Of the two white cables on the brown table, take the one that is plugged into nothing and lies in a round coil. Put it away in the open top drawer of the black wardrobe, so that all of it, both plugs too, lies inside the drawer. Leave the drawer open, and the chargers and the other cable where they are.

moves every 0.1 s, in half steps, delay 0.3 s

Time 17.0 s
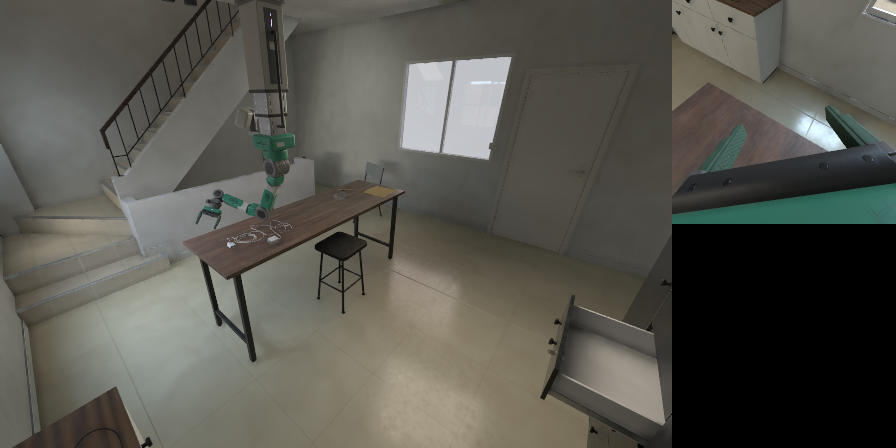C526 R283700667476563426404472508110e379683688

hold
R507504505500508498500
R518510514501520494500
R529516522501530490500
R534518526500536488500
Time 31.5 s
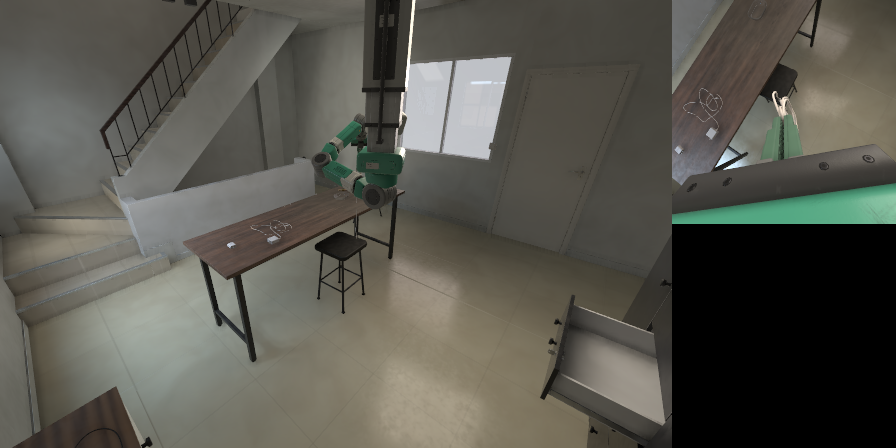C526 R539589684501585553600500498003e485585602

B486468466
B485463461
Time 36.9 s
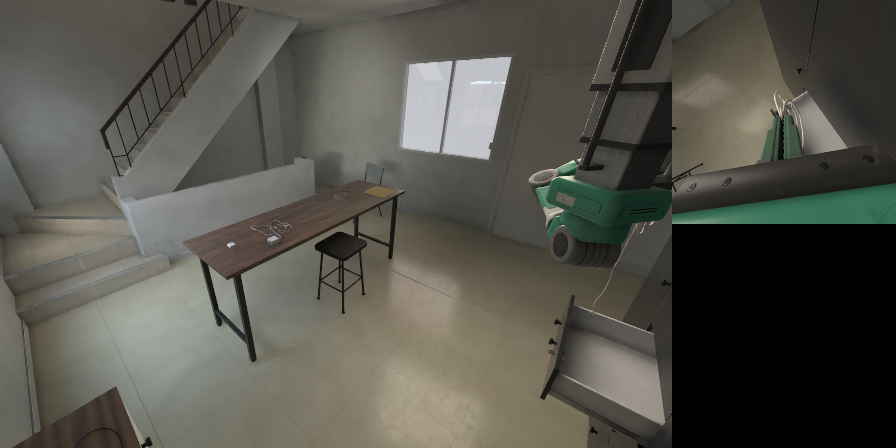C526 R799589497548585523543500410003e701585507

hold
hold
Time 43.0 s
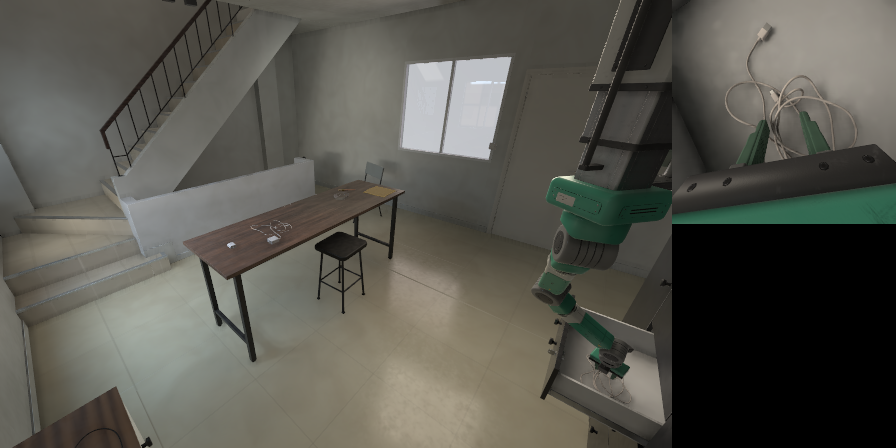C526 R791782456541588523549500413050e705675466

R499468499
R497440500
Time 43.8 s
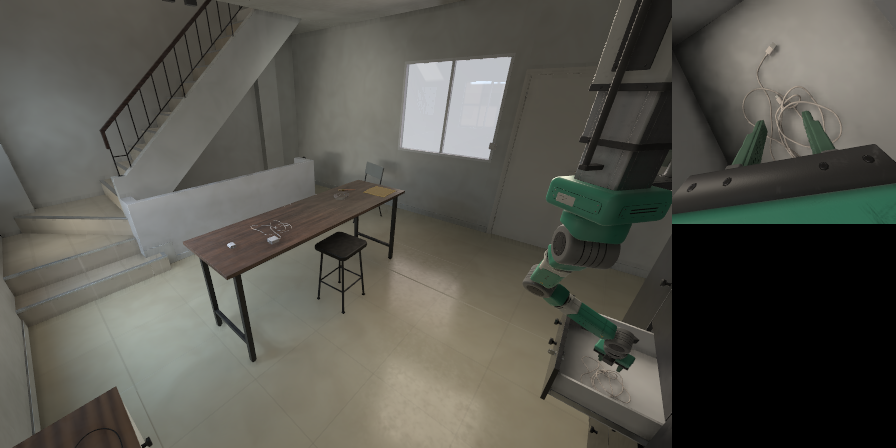C526 R790763455541588523549500413050e697669478

R458398488e462472538
R453402487e463474534
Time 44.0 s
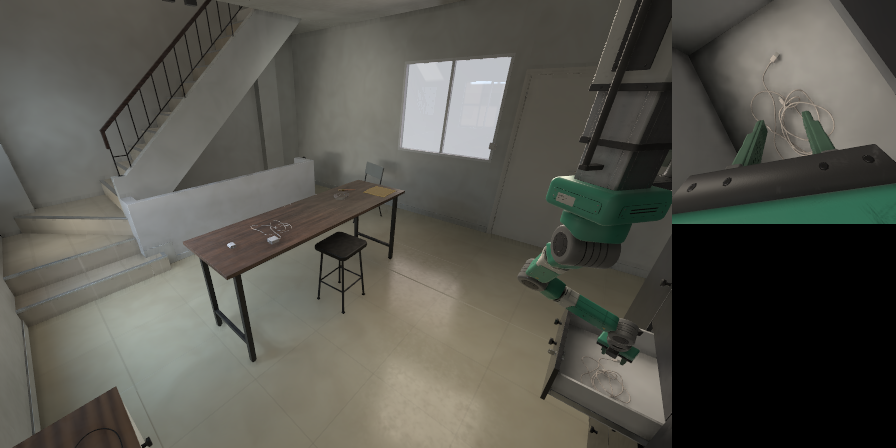C526 R788752455541588523548500413050e695665484

R449406486
R444410485
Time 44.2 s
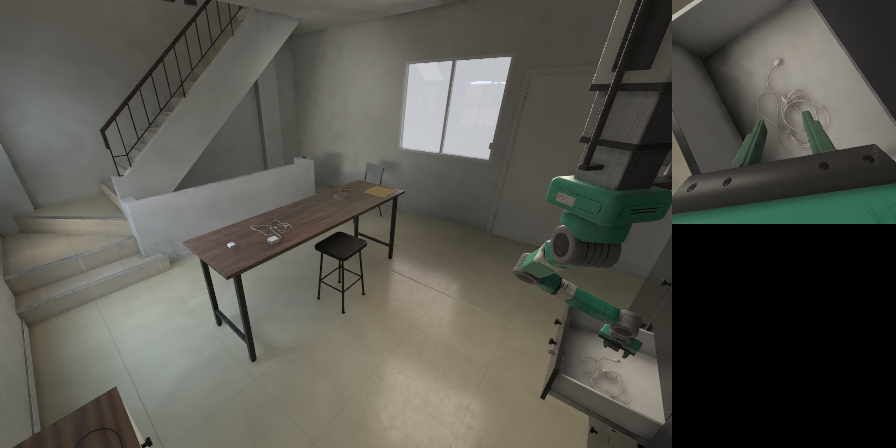C526 R784742454541588523548500413050e691663488

R446418485
R458432488
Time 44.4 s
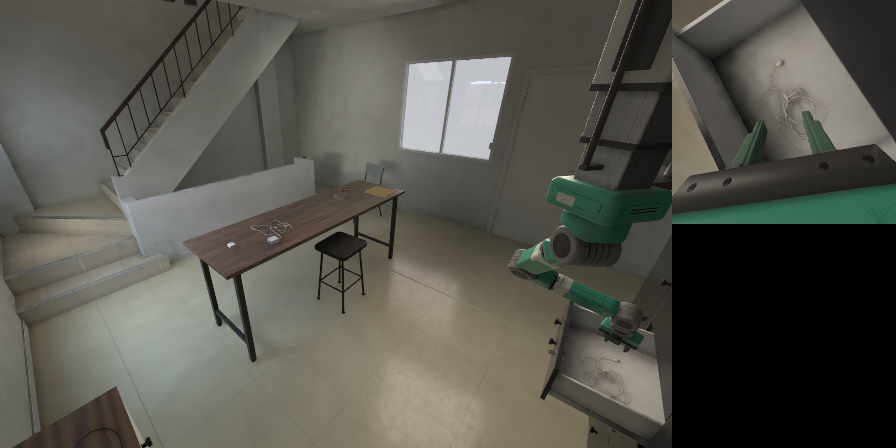C526 R780732453541588523548500412050e687660491

R477462494
R493486499
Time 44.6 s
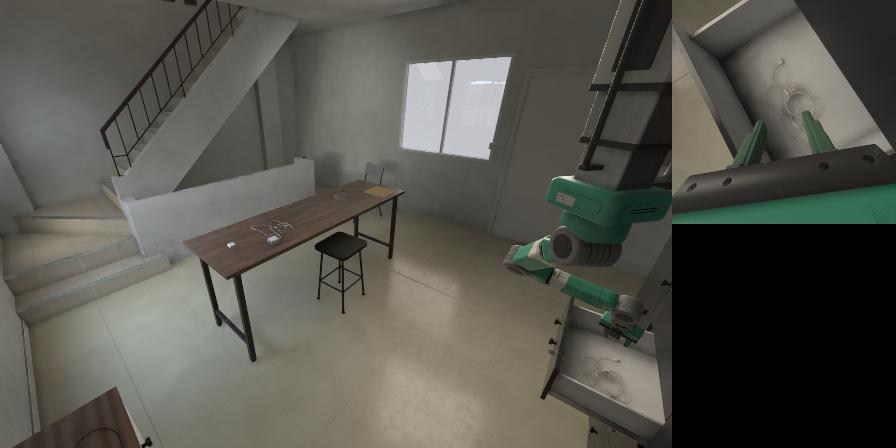C526 R774723451541588523548500413050e684657494

R500500500
R500500500
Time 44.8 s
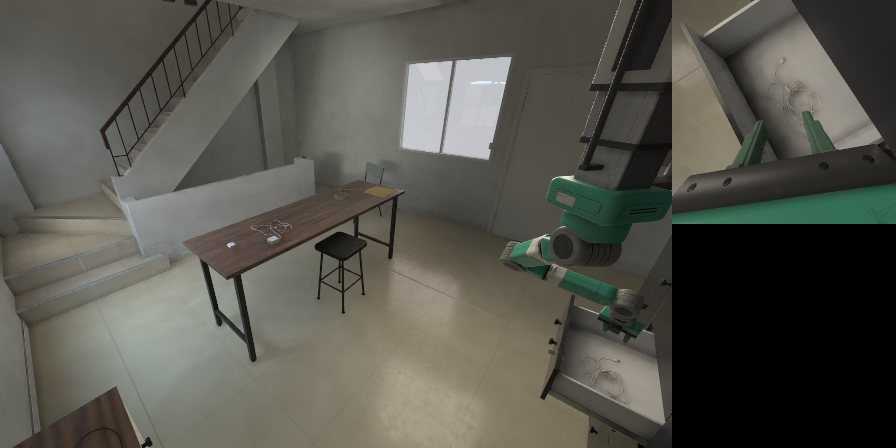C526 R770717450541588523548500412050e682655495

hold
hold
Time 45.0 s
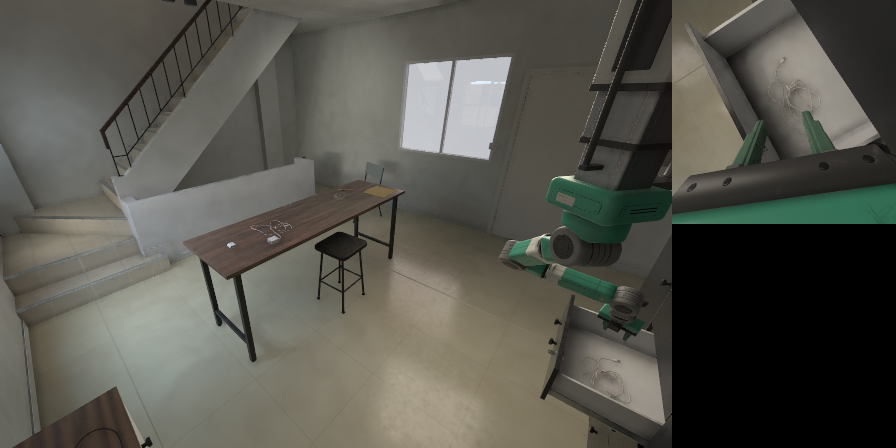C526 R769716450541588523548500413050e682655495

hold
hold
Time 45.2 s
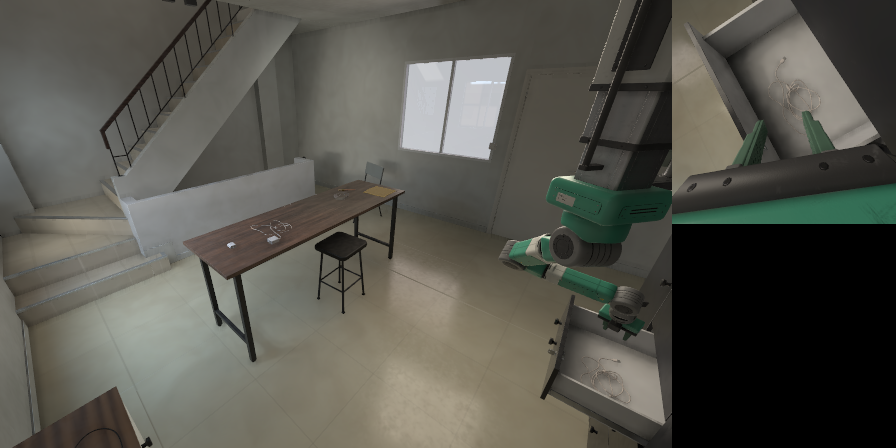C526 R769716450541588523548500413050e682655495

hold
hold
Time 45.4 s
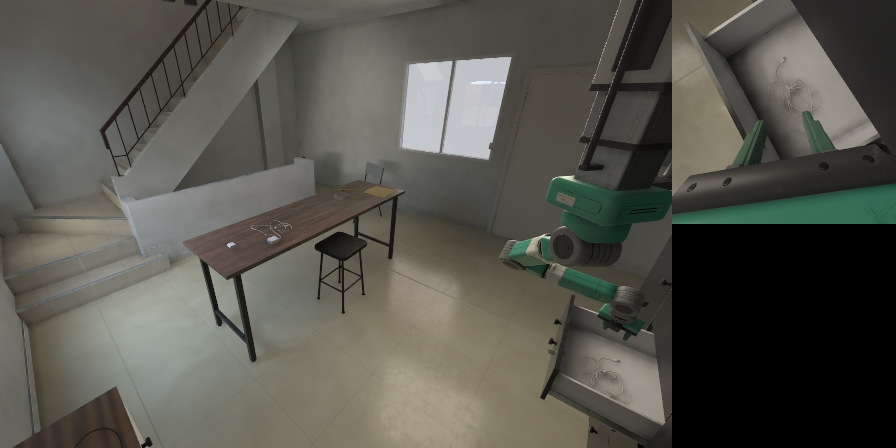C526 R769716450541588523548500413050e682655495

hold
hold
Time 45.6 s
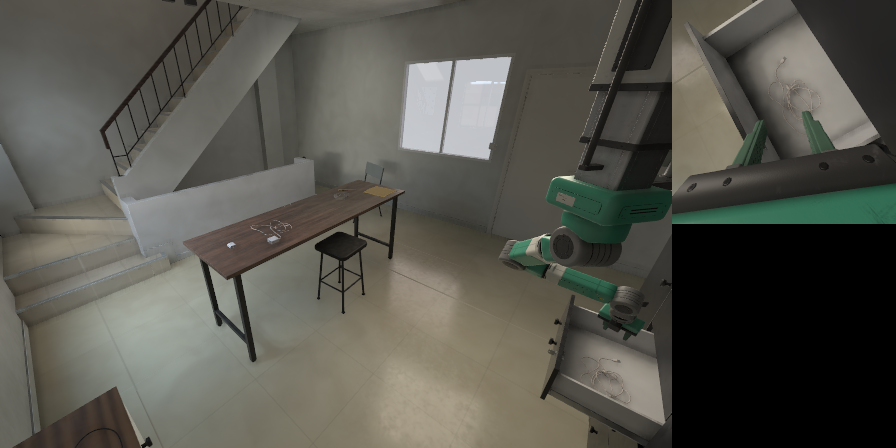C526 R769716450541588523549500413050e682655495

hold
hold
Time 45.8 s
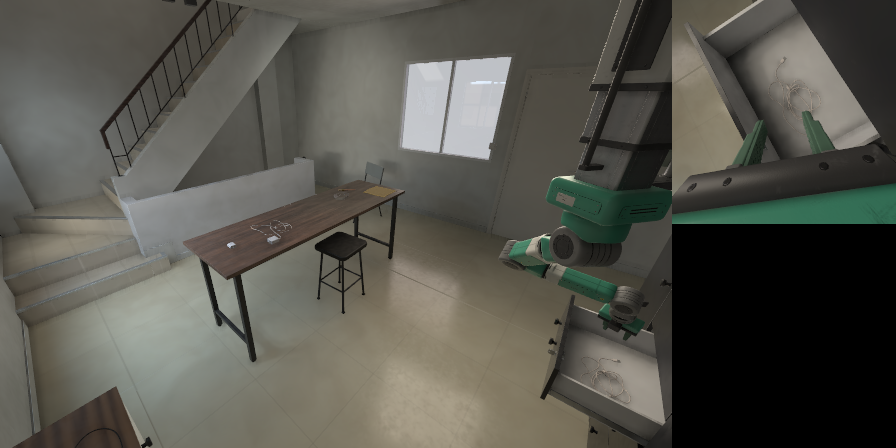C526 R769716450541588523549500413050e682655495

hold
hold
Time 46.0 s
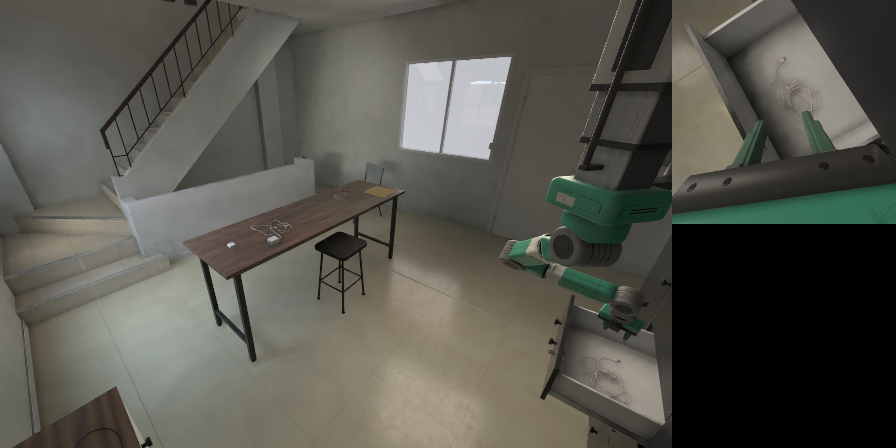C526 R769716450541588523549500413050e682655495

hold
hold
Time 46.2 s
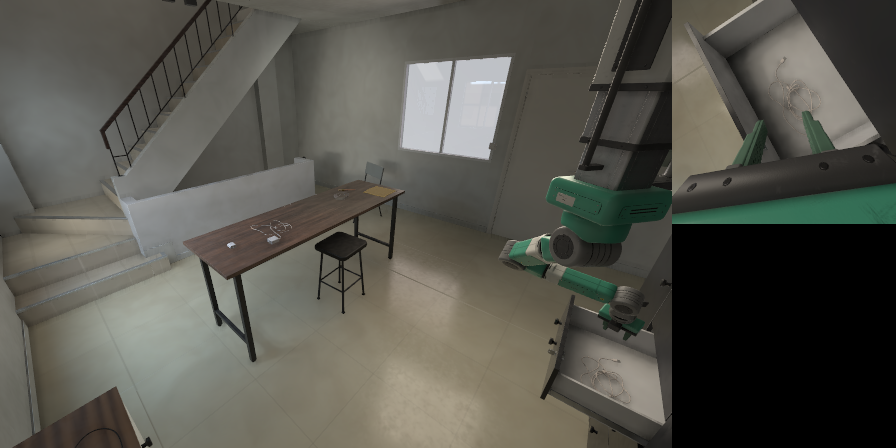C526 R769716450541588523549500413050e682655495

hold
hold
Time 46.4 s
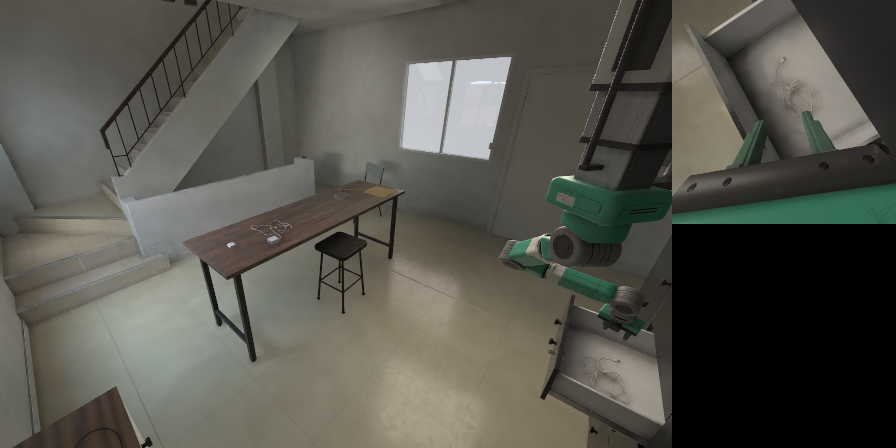C526 R769716450541588523549500413050e682655495

done
